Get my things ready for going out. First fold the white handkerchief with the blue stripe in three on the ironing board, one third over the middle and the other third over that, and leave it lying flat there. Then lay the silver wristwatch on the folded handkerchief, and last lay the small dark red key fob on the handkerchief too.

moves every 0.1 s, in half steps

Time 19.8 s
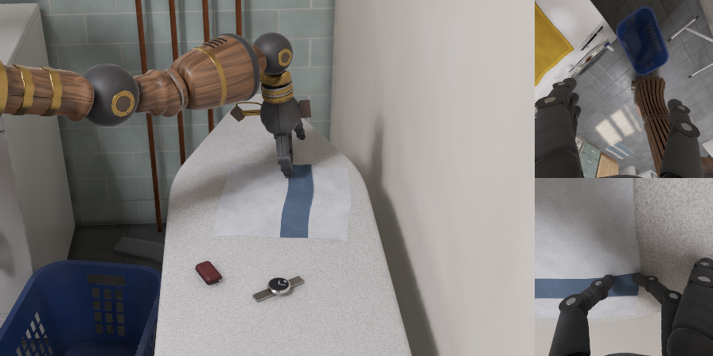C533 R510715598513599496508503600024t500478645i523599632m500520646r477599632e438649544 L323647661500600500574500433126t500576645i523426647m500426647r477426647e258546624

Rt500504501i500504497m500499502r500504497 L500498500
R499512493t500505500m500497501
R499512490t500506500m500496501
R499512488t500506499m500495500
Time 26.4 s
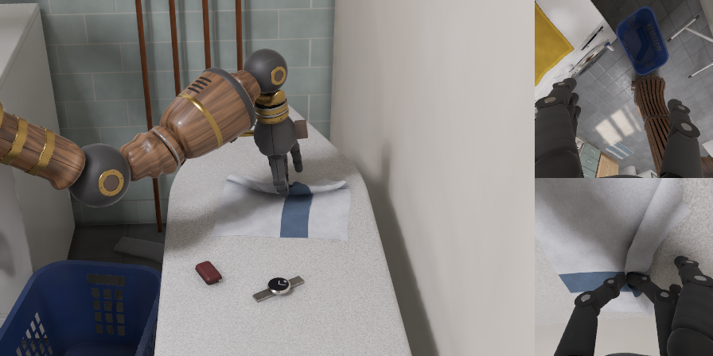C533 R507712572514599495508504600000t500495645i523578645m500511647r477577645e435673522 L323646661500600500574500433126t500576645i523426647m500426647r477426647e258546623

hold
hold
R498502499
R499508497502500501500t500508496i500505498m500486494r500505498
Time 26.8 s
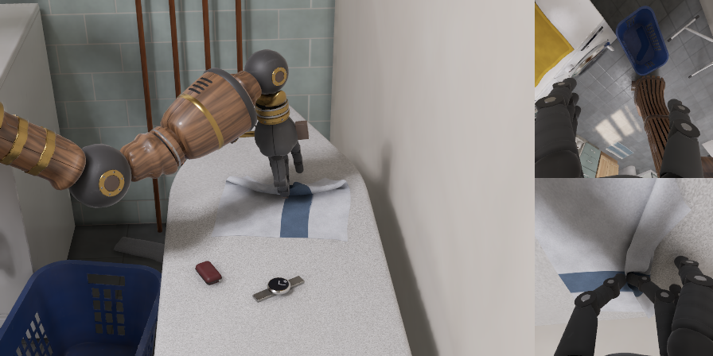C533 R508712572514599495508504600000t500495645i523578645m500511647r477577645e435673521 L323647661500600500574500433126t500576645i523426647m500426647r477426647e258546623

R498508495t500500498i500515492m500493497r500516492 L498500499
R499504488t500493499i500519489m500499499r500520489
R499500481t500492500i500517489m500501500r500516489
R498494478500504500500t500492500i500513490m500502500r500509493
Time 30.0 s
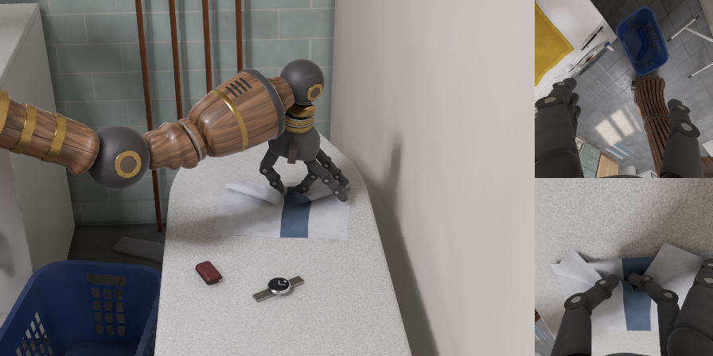C533 R509713574490599513599511492013t500484645i523603629m500514647r477603629e444663520 L323647661500600500574500433126t500576645i523426647m500426647r477426647e258547624

R499496481
R498498478
R495498475499500497500
R496500478499500493500
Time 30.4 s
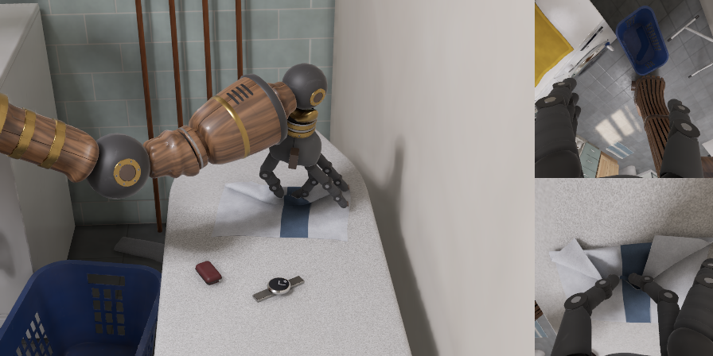C533 R509712569490599513599512491013t500484645i523603629m500514647r477603629e444666515 L323647661500600500574500433126t500576645i523426647m500426647r477426647e258547624

R496502482499500490500
R498502492499500493500
hold
hold
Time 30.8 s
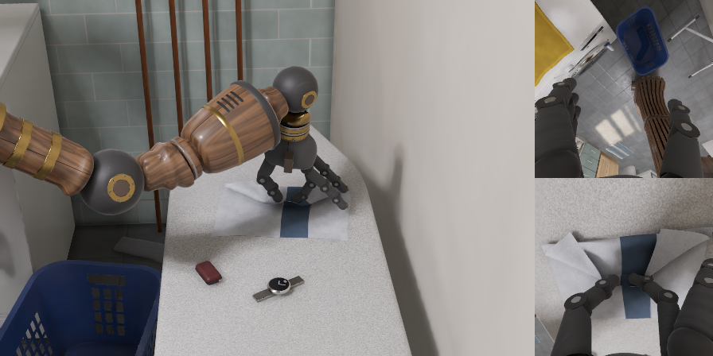C533 R509713567495599513599507492013t500484645i523603629m500514647r477603629e442669512 L323647661500600500574500433126t500576645i523426647m500426647r477426647e258547624

hold
hold
hold
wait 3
R496500503500500496500t500492500m500508500
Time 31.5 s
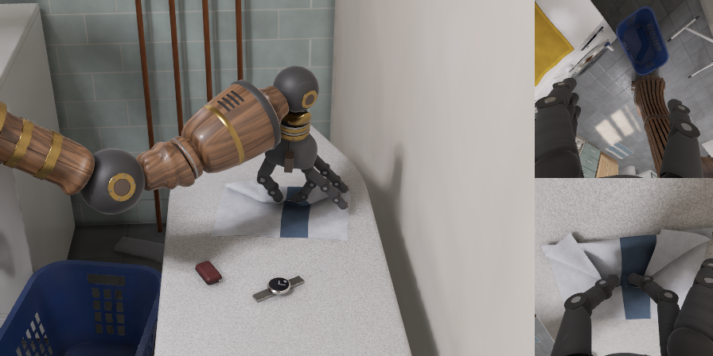C533 R509713567494599513599507492013t500484645i523603629m500514647r477603629e442669512 L323647661500600500574500433126t500576645i523426647m500426647r477426647e258547624

R494502511500500491500t500483500m500517500
R497502514t500476500m500524500
R499500515t500472500m500528500
R501498512t500478500
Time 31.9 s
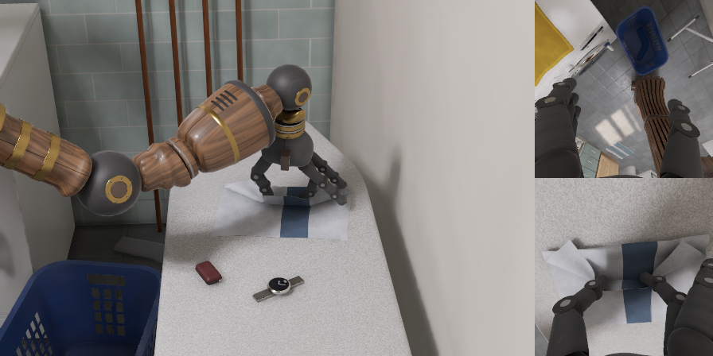C533 R508713570498599513600503492054t500465645i523603629m500536647r477603629e441670513 L323647661500600500574500433126t500576645i523426647m500426647r477426647e258547624

hold
hold
hold
hold
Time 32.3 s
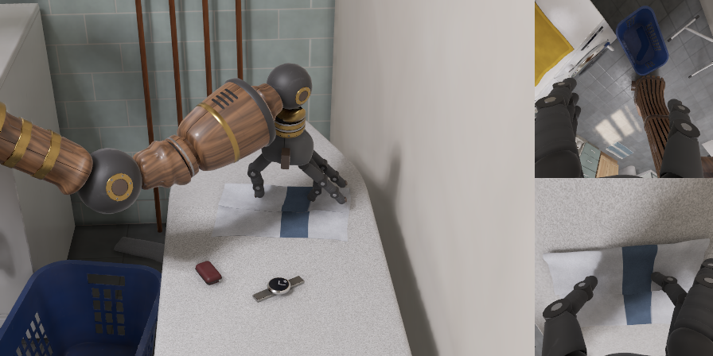C533 R508713570498599513600503492079t500451645i523603629m500548647r477603629e441670514 L323647661500600500574500433126t500576645i523426647m500426647r477426647e258547624

R500500500
hold
L498498499
R498498499
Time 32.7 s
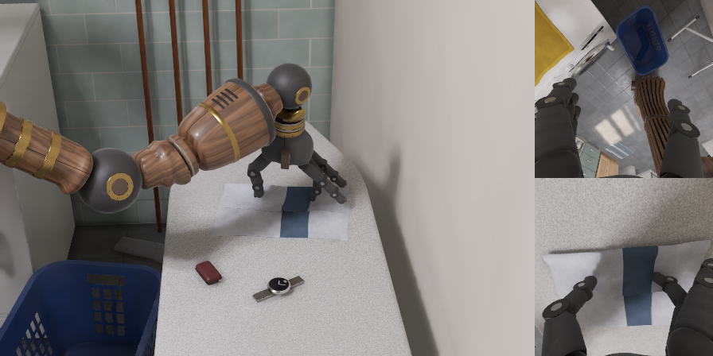C533 R508713571498599513600503492080t500450645i523603629m500548647r477603629e440670514 L322647661500600500574500433126t500576645i523426647m500426647r477426647e257547623

R501498498
hold
hold
hold
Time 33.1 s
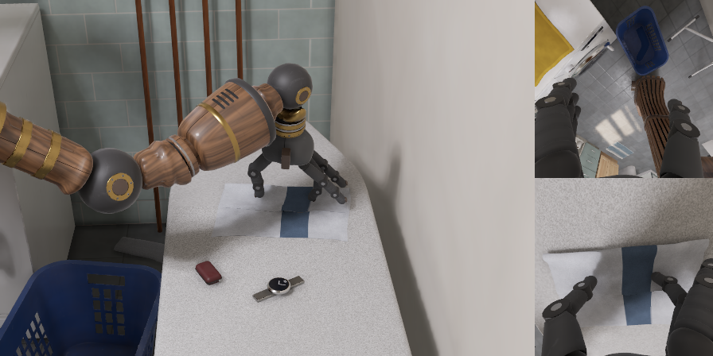C533 R508713571498599513600503492080t500450645i523603629m500548647r477603629e441670514 L323647661500600500574500433126t500576645i523426647m500426647r477426647e258546623

hold
hold
R498500504
hold
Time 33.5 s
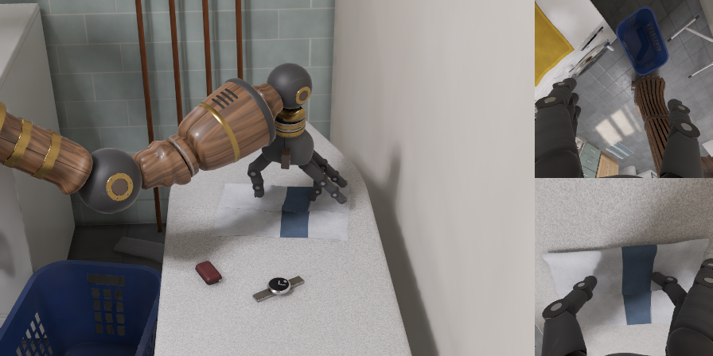C533 R508713571498599513600503492080t500450645i523603629m500548647r477603629e441670514 L323646661500600500574500433126t500576645i523426647m500426647r477426647e258546624

hold
hold
hold
R498488483t500509500m500492500
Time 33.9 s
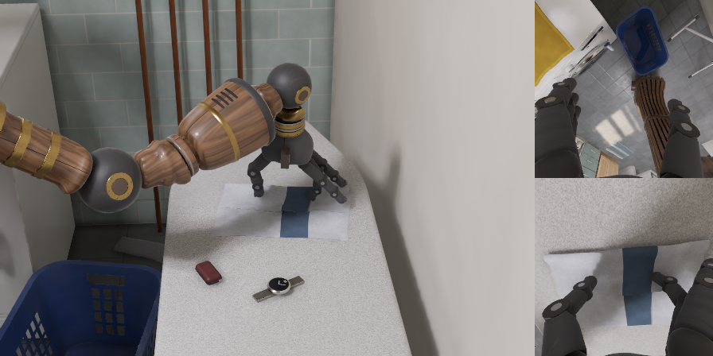C533 R508713571498599513600503492080t500450645i523603629m500548647r477603629e441670514 L323646661500600500574500433126t500576645i523426647m500426647r477426647e258547624

R495478468t500513500m500488500
R492476459
R491474459500506500500m500488500
R493484467500534500500t500511500m500488500 L499498497
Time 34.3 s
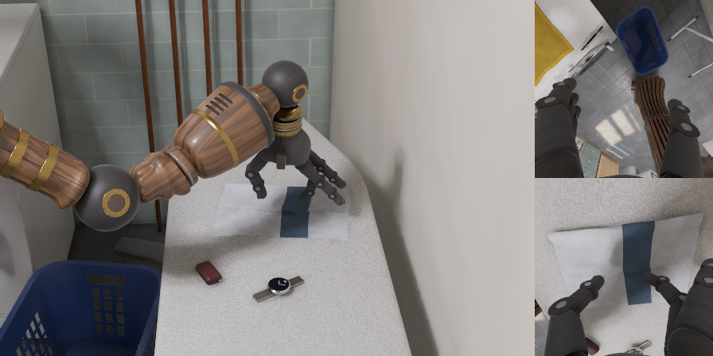C533 R507707561500599513599502486055t500462645i523603629m500535647r477603629e441672506 L323646661500600500574500433126t500576645i523426647m500426647r477426647e258547624

R498494478500562500500t500511500m500488500 L500500500
R499500486500574500500t500512500m500488500
R499502486500578500500t500506500m500494500
R498500483502578501500t500506500m500495500
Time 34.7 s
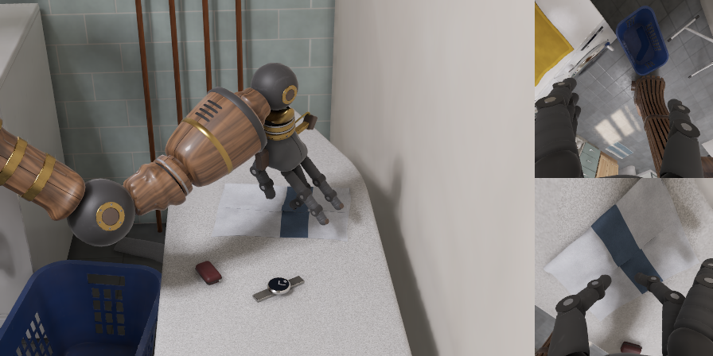C533 R507708558507599511576502435033t500473646i523603629m500523647r477603629e439675500 L323647661500600500574500433126t500576645i523426647m500426647r477426647e258547624

R498500478502576501500t500504499m500495499 L498498499
R498500478500576500500t500510497i500498502m500487496r500496503
R498500478500578500500t500504499i500499500m500495499r500500501
R497500480500578500500t500501500m500503501
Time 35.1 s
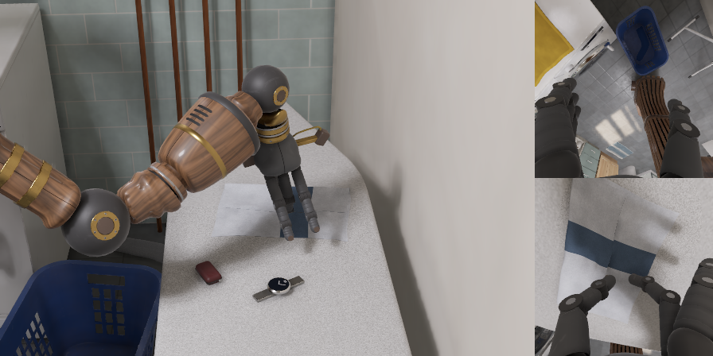C533 R506707553512599506526503403018t500479644i523601631m500515645r477601630e438677497 L323647661500600500574500433126t500576645i523426647m500426647r477426647e258547624

R499502481500572500500i500501499r500502498
R499508488500552500500i500504496m500505501r500501499
R499514493501530498500i500504496
R499512497500512500500i500504496
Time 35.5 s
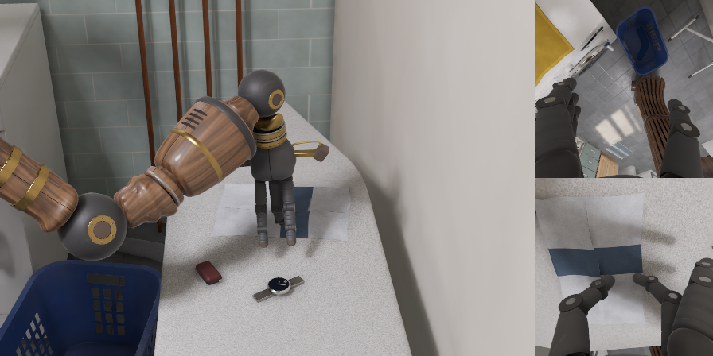C533 R506709551514599502493503400025t500478645i523600632m500521647r477602629e437678496 L323647661500600500574500433126t500576645i523426647m500426647r477426647e258547624

R499504497500504500500i500502498
R498500499500500500500
hold
R499500497
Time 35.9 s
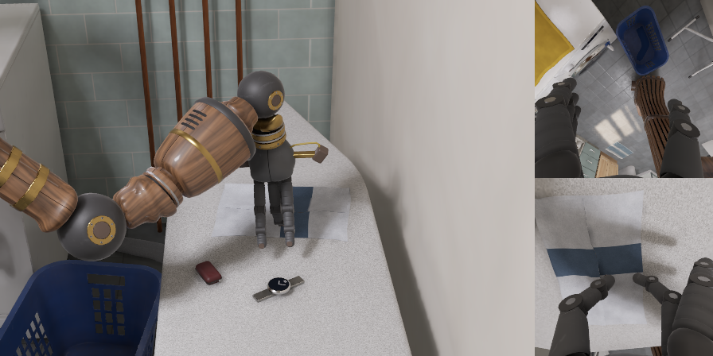C533 R506710551514599502492503400026t500477645i523599633m500521646r477602629e437678496 L322646661500600500574500433126t500576645i523426647m500426647r477426647e257547623

R501510494
R503522490i500503498
R502524492
R501518498i500504496
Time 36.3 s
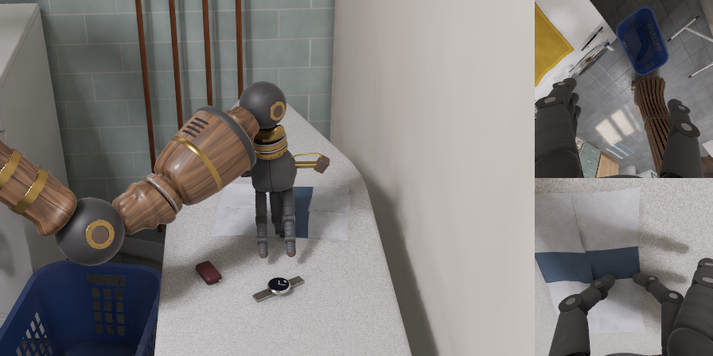C533 R507714549514599502491503400026t500477645i523600631m500521646r477602629e436679494 L323647661500600500574500433126t500576645i523426647m500426647r477426647e258546623

R499512502
R499512502i500502498
R500510504m500501501 L500500500
R500508504
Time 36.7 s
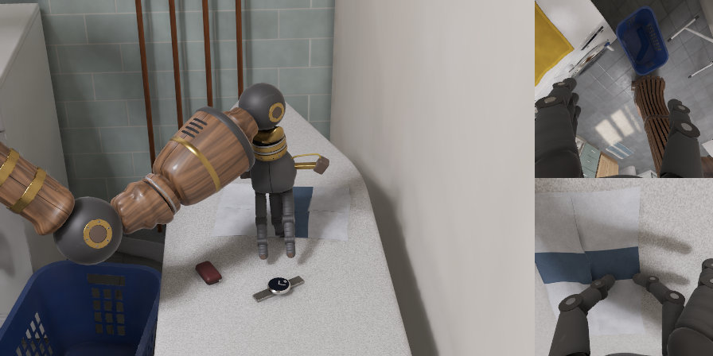C533 R507715549514599502492503400026t500477645i523603629m500521646r477602629e436679495 L322646661500600500574500433126t500576645i523426647m500426647r477426647e258546624

Rt500502499i500499501m500498500r500500501
Rt500505499i500496504m500492499r500497503
R499508502t500509497i500494505m500487496r500494505
Rt500509497i500494505m500486496r500494505
